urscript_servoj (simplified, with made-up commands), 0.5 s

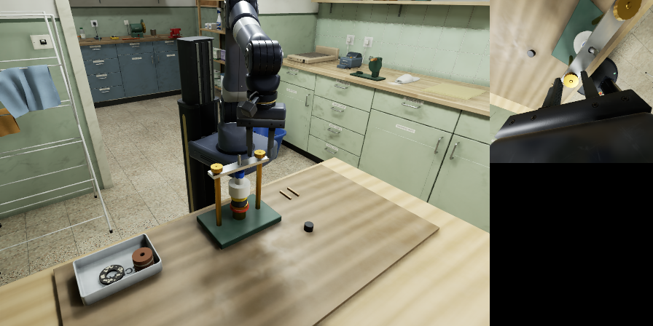R joints 38 27 71 0 82 -166, 427 -288 1027, 0 0 -100, -79 -62 0, 38. Torso joints 436. Base. Camera 849 -804 1360, -59 65 -48, 73 68 1
servoj([0.6640, 0.4716, 1.2431, -0.0027, 1.4299, -2.8985])
rq_move(168)
set_torso([0.436])
set_base([0.000, 0.000, 0.0000])

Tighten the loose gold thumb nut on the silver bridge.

servoj([0.6644, 0.4722, 1.2419, -0.0031, 1.4305, -2.9141])
rq_move(216)
set_base([0.000, 0.000, 0.0002])
